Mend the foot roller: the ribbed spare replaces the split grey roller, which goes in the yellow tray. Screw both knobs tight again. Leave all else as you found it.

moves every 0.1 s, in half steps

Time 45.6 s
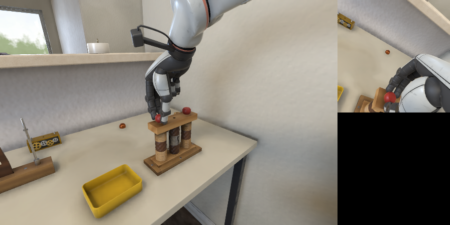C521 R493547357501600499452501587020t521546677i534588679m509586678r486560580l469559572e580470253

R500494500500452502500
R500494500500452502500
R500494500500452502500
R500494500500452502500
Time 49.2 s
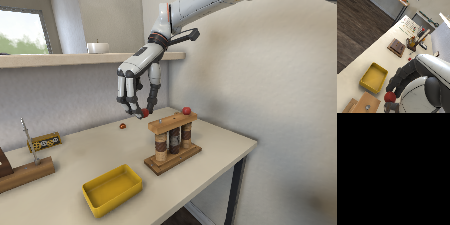C521 R480543359502600499423501436019t521546677i534587679m509586677r486561579l469559572e553477295

R427530509504576503500
R433532509505578505500t503519495
R438536506505574505500
R450538504505568505500
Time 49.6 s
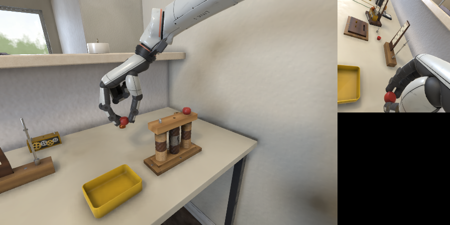C521 R463552361502600498400502495019t521546677i534587678m509586677r486561579l469559572e554474287

R456540506505562505500
R466542504504556503500
R476544503504550501500
R480544503504546501500
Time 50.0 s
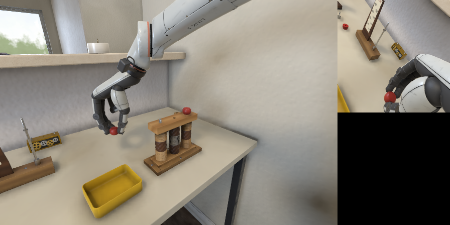C521 R455562363501600498407502537019t521546677i534587678m509586677r486561579l469559572e554473282

R482544500504544501500
R488546500504540501500
R492548499504536501500
R494548501504534499500
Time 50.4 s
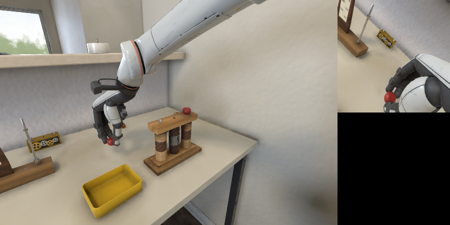C521 R451572363500600499423501564019t521546677i534587678m509586677r486561579l469559572e552473281

R496550501502532500500
R498556498502526500500
R500556498502516500500
R502542498502508500500
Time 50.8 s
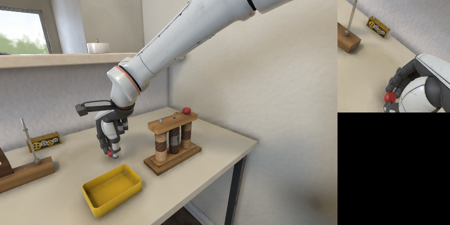C521 R450584363500600499436501577019t521546677i534587678m509586677r486561579l469559572e548474283

R504522499
R504510499
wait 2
R502500500t502511497i498493498m500497499
R502498500t500502500i500499500m500499500
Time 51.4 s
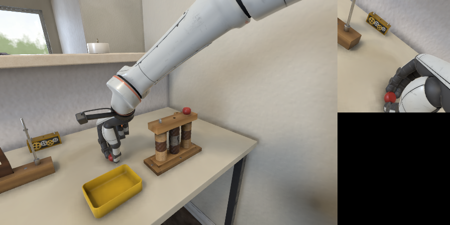C521 R450587363500600500437500578019t521546677i534587678m509586677r486561579l469559572e546475283

Rt500499500i500501500m500501500
R502496500t500498500i500501500m500501500
R504484499t500498500i500502500m500502500
R504466499500502502500t500498500i500502500m500503500
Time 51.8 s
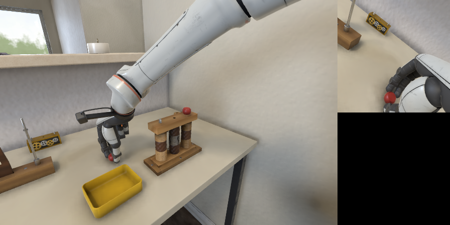C521 R450586363500600500437500578024t521543677i534590679m509588677r486561579l469559572e547475283

R506444499500514500500t500493499i500506499m500508500r500498503l501498503
R514428500500532500500i499506499m500508500r500496505l500498504
R531416504500552500500t501495500m500505501r500497509l501497508
R551414507500570498500t501498500r500499506l500499506
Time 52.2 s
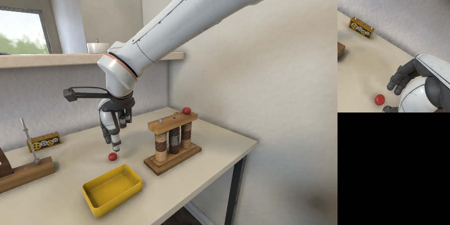C521 R454572364499600500457500590038t521537677i534596678m509596678r486558585l469557576e551472278

R564424510500580498500r500500504l501499504
R572438513500582498500r500500503l501500502
R574454513499580496500r500500503l501500502
R576460512499582496500r500500503l501500502
